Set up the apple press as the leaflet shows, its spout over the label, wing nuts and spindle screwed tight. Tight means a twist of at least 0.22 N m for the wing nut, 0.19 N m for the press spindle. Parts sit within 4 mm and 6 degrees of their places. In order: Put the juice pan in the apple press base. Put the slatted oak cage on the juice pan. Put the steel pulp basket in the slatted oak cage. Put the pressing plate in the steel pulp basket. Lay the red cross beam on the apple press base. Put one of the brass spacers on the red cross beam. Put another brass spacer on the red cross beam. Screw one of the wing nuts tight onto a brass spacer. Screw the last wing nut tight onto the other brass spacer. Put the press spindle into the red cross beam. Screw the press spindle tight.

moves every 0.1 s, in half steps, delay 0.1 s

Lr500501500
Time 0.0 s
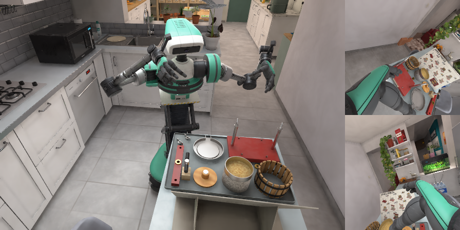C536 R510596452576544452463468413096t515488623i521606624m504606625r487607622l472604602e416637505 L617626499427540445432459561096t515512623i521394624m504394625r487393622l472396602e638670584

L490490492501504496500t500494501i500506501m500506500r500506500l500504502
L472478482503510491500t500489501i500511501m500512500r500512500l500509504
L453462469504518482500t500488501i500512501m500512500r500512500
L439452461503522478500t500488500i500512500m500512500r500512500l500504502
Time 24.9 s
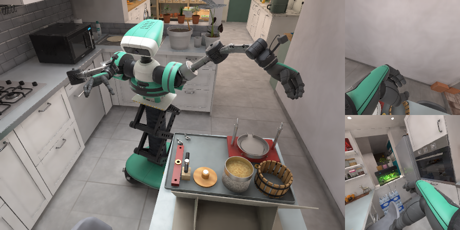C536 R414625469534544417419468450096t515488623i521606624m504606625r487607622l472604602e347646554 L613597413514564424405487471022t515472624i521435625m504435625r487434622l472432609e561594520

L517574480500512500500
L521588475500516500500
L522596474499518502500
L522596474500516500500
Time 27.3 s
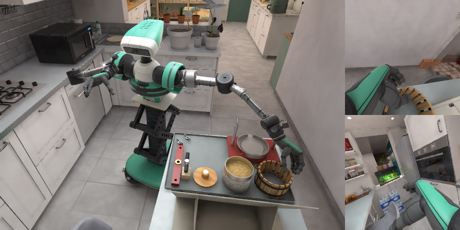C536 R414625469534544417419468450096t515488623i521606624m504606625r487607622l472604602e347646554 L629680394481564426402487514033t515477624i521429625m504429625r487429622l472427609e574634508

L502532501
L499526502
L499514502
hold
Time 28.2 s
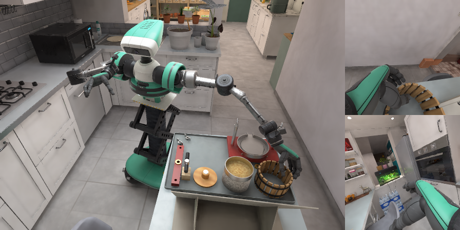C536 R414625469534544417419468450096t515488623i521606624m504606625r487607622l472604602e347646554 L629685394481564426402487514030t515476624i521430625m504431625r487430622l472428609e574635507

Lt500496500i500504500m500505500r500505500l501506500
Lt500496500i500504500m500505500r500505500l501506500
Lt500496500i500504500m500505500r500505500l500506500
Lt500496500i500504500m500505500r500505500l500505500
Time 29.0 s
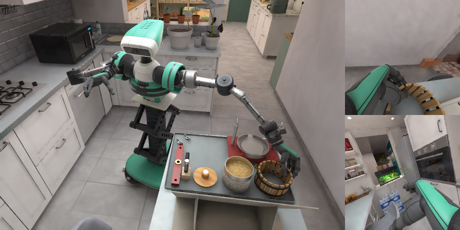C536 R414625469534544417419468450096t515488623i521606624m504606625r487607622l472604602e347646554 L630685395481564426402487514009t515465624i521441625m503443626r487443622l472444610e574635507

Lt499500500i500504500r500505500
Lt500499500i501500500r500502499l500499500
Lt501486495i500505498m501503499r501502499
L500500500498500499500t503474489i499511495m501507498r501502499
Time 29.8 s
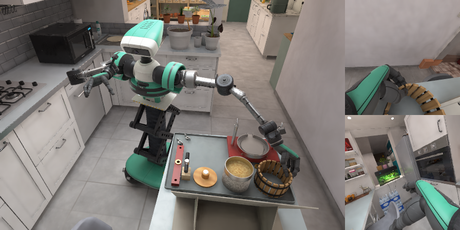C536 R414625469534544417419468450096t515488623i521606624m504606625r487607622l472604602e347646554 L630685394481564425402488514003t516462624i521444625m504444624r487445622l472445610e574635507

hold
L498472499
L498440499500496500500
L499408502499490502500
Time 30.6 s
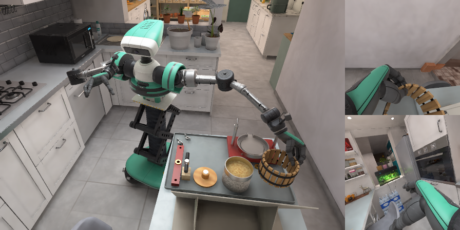C536 R414625469534544417419468450096t515488623i521606624m504606625r487607622l472604602e347646554 L629657394490564424401487503002t515462624i521444625m504444624r487445622l472445610e574628510

L497386501499486502500e487480481
L497388509499486502500
L493392521499486502500
L490410543497486501500e502458532
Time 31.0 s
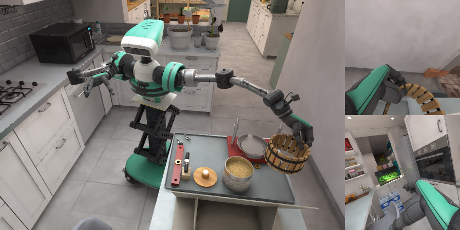C536 R415626468534544417419468450096t515488623i521606624m504606625r487607622l472604602e347646553 L629638396496565424401486493003t515462624i521444625m504444624r487445622l472445610e571622507

L486436565497486501500e514456564
L487462588499486502500e518458591
L484484604499486502500
L483498613501486503500
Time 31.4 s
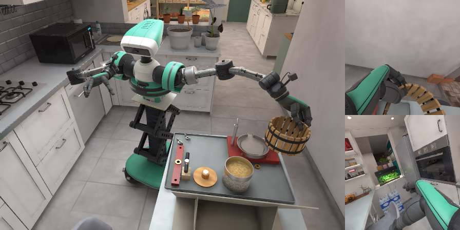C536 R414626468534544417419468450096t515488623i521606624m504606625r487607622l472604602e347646554 L626625412506563423403487482002t515462624i521444625m504444624r487445622l472445610e574613525

L481502614501486503500
L479504613501486503500
L479504613501486504500e500514599
L478516609501484504500t504471486m501508496r501508496e510548588
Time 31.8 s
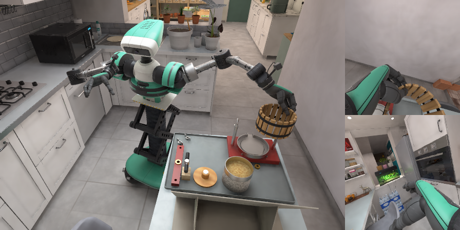C536 R414625468534544417419468450096t515488623i521606624m504606625r487607622l472604602e347646554 L622624436515563424405487471003t515462624i521444625m504444624r487445622l472445610e574611548

L479534599501486503500e514572577
L485562575501490503500e514584559
L489590545501494503500e514596539
L492606518e513600517
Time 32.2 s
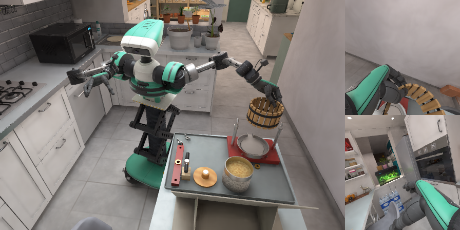C536 R414625469534544417419468450096t515488623i521606624m504606625r487607622l472604602e347646554 L620633452521563425408487463002t516462624i521444625m505444624r487445622l472445610e577628561

L493612502e507584511
L496606499
L496596501
L497578503
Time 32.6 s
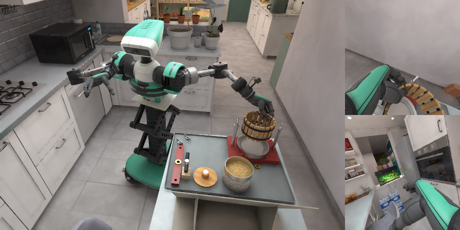C536 R415625468534544417419468450096t515488623i521606624m504606625r487607622l472604602e347646553 L620656454522564426408487462002t516462624i522444625m505444624r487445622l472445610e577640563

L497558501
L497534501
hold
L499500502499500502500
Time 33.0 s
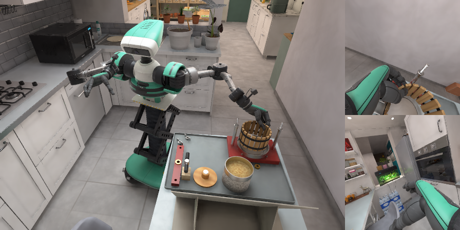C536 R415625468534544417419468450096t515488623i521606624m504606625r487607622l472604602e347646554 L620667454521564426408487462002t516462624i522444625m505444624r487445622l472445610e577641564

hold
hold
L502498501
L504502501
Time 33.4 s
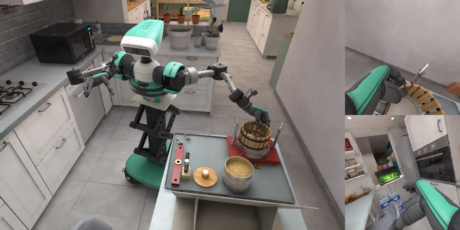C536 R414625469534544417419468450096t515488623i521606624m504606625r487607622l472604602e347646554 L620667454521564426408487462002t516462624i522444625m505444624r487445622l472445610e577641564

L504506499502500501500
L506506500
L504506501
L501508503500500500500
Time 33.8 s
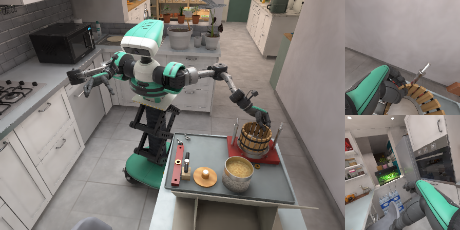C536 R414625468534544417419468450096t515488623i521606624m504606625r487607622l472604602e347646554 L621669454521565427408487462002t516462624i522444625m505444624r487445622l472445610e577641564

L499508502
L498510499
L498510499
L499510502
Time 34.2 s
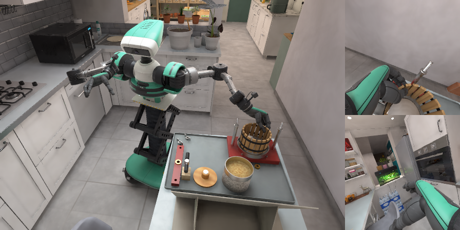C536 R414625468534544417419468450096t515488623i521606624m504606625r487607622l472604602e347646554 L621672454522565427408488462002t516462624i522444625m505444624r487445622l472445610e577642564

L499508502
L499508502
L500510500
L500510500
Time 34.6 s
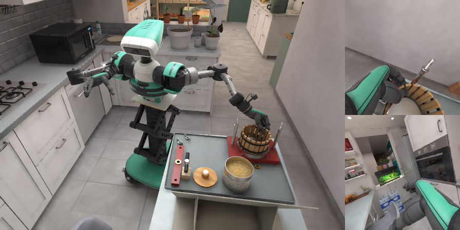C536 R414625469534544417419468450096t515488623i521606624m504606625r487607622l472604602e347646554 L621674454522565427408488462002t516462624i522444625m505444624r487445622l472445610e577642564

L498510499
L497510501
L499506502
hold
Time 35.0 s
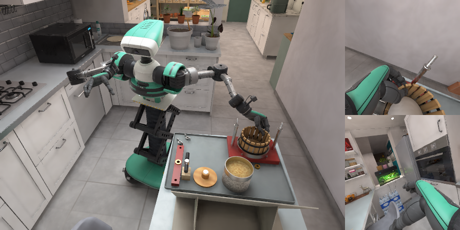C536 R414625469534544417419468450096t515488623i521606624m504606625r487607622l472604602e347646554 L621676454522564427408488462002t516462624i522444625m505444624r487445622l472445610e577642564

hold
Lt503473488i498515493r501506497
L500506500500500500500t501486495i499507497m500504498r500503499
Lt500501500i501500500m500499500r500499500
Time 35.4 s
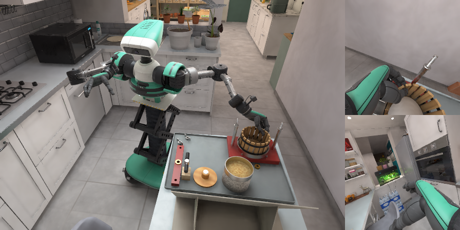C536 R414625469534544417419468450096t515488623i521606624m504606625r487607622l472604602e347646554 L621676454522564427408489462003t516463624i521444625m505444624r487445622l472445610e577642564

Li501499500l500499500
L500504500t500501500i500498500m500498500r500498500l500498500
L500500500t500501499i500498500m500498500r500498500l500497500
L500494500t500502499i500496500m500496500r500497500l500496500
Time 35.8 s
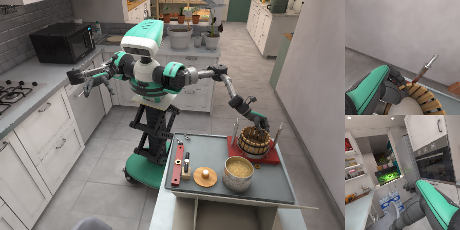C536 R414625468534544417419468450096t515488623i521606624m504606625r487607622l472604602e347646554 L621676454522565427408488462009t516465624i521442625m505442624r487443622l472443610e577643564

L499484502t499510500i500491501m500491501r500492500l500489500
L499474502t499511501i500490501m500489501r501492499
L500464500r500491500l501492500
L500456500i500496500r500493500l500493500
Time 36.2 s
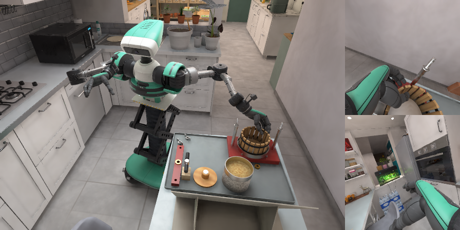C536 R414625469534544417419468450096t515488623i521606624m504606625r487607622l472604602e347646554 L621671454522565427408488462029t515475624i521432626m505431625r488434621l472432610e577642564

L500460500m499499500
L500468500
L500482500
hold
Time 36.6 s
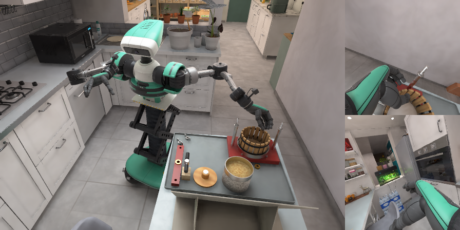C536 R414625469534544417419468450096t515488623i521606624m504606625r487607622l472604602e347646554 L621665454522565427408488462031t515476624i521430626m504430625r488430621l472427610e577640564

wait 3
Lt500502500i500497500m500499500
Lt499515502i500481500m500489501r500496501
Lt499537497i500460493m500471498r500482500l499489499
Lt500549487i499454487m500455491r500461494l499476495
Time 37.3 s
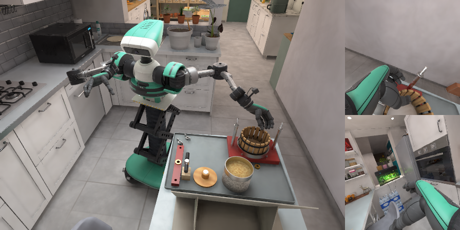C536 R414625469534544417419468450096t515488623i521606624m504606625r487607622l472604602e347646554 L621665454522564427408488462066t515494626i522409625m504416626r487423622l472424610e577640564

Lt500542481i499464484m500455483r500454487l497459483
Lt499523485r500462484l498465481
Lt500509492i500490493m500486491r500479488l500480485
Lt501503497r500490494l501491491
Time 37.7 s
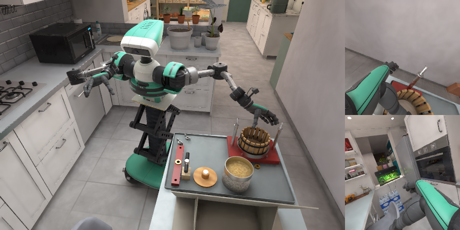C536 R414625469534544417419468450096t515488623i521606624m504606625r487607622l472604602e347646554 L621665454522564427408488462096t514535608i521372609m503372609r487373607l469382591e577640564

Ll500493492
L501486498502502501500t500501499i500500499r500499499
L499462496504506501500
L493436489508514501500
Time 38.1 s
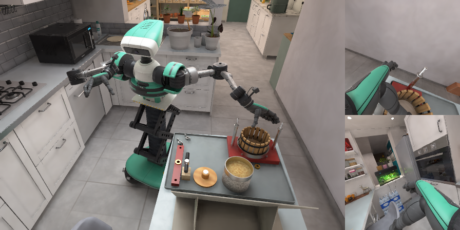C536 R414625469534544417419468450096t515488623i521606624m504606625r487607622l472604602e347646554 L621661453520566427408488464096t515536606i521371607m503370608r487369604l469375583e577639563

L484416478513524500500
L474414464516530501500
L462422449517534499500
L450438435517534499500
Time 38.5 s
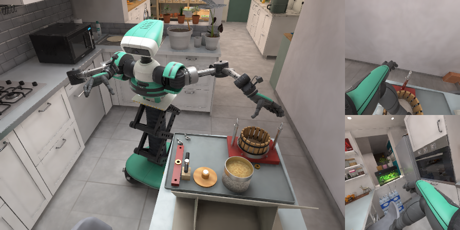C536 R414625469534544417419468450096t515488623i521606624m504606625r487607622l472604602e347646554 L615645447505573432402490482096t515536606i521371607m503370608r487369604l469375583e579634556

L443454426518532498500
L440468423516532497500
L436480419516534495500e505496417
L436490419516534495500
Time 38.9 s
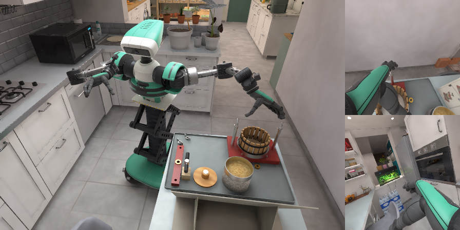C536 R414625469534544417419468450096t515488623i521606624m504606625r487607622l472604602e347646554 L601638431491582443400493505096t515536606i521371607m503370608r487369604l469375583e581630539

L435498417515532494500
L435508419513532492500
L435516419513532492500
L438528422513532492500
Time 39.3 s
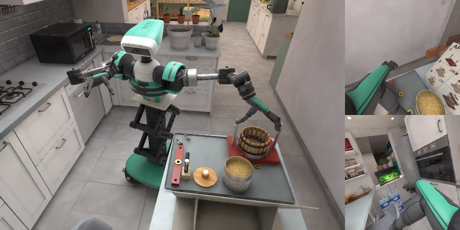C536 R414626469534544417419468450096t515488623i521606624m504606625r487607622l472604602e347646554 L587640414483588456404495528096t515536606i521371607m503370608r487369604l469375583e579631521

L442544428514532490500
L450560437512532489500
L458574448512532489500
L469580462510530489500
